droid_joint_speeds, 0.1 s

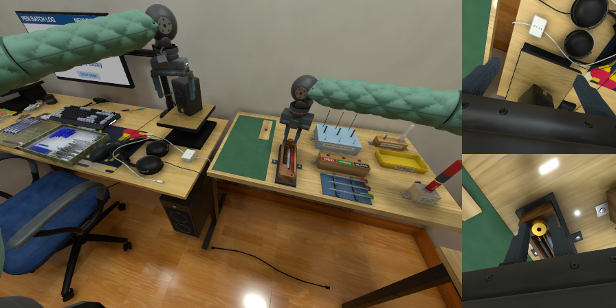R joints 94 44 -96 107 91 -86 -94, 751 -160 63, 0 0 -100, -37 -93 0, 30. L joints 103 55 -89 108 101 -99 54, 733 286 234, 0 0 -100, 0 100 0, 110. Torso joints 538. Camera 146 12 501, 74 9 -67, 13 -99 0

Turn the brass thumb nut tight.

[-0.12, -0.05, -0.08, -0.05, -0.08, 0.07, -1.98, 0.73, -0.17, 0.04, -0.02, 0.08, -0.14, 0.12, 0.02, 0.00, 0.125]
